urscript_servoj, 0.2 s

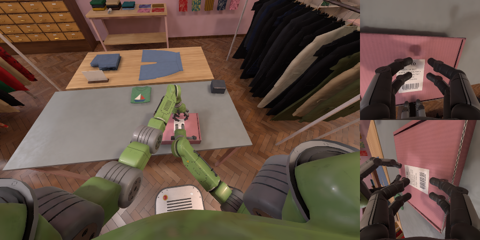R joints -36 -33 41 94 127 78 22, 482 -54 108, 72 -6 -70, -69 6 -72, 40, tips 19 -28 147, 18 28 146, -18 28 146, -18 -28 146. L joints -24 34 29 29 156 106 -105, 595 -81 102, -1 -19 -98, -8 -98 19, 30, tips 18 23 147, 18 -23 147, -18 -25 148, -18 23 146. Torso joints 775. Base. Camera 105 -10 810, 55 -7 -83, -12 -99 0
servoj([-0.6266, -0.5827, 0.7090, 1.6415, 2.2164, 1.3685, 0.3862]) # right
rq_move(174) # right
set_thumb([0.019, -0.028, 0.147]) # right
set_index([0.018, 0.028, 0.146]) # right
set_middle([-0.018, 0.028, 0.146]) # right
set_ring([-0.018, -0.028, 0.146]) # right
servoj([-0.4212, 0.5876, 0.5083, 0.5054, 2.7283, 1.8586, -1.8245]) # left
rq_move(194) # left
set_thumb([0.018, 0.023, 0.147]) # left
set_index([0.018, -0.023, 0.147]) # left
set_middle([-0.018, -0.025, 0.148]) # left
set_ring([-0.018, 0.023, 0.146]) # left
set_torso([0.775])
set_base([0.000, 0.000, 0.0000])

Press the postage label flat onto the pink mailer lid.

servoj([-0.6278, -0.5839, 0.7090, 1.6426, 2.2150, 1.3691, 0.3873]) # right
rq_move(170) # right
set_thumb([0.019, -0.029, 0.147]) # right
set_index([0.018, 0.029, 0.146]) # right
set_middle([-0.018, 0.029, 0.146]) # right
set_ring([-0.018, -0.029, 0.146]) # right
servoj([-0.4084, 0.5085, 0.6287, 0.5469, 2.6584, 1.9666, -1.8750]) # left
rq_move(196) # left
set_index([0.018, -0.023, 0.146]) # left
set_middle([-0.018, -0.023, 0.147]) # left
set_ring([-0.018, 0.023, 0.147]) # left
set_base([0.000, 0.000, 0.0002])
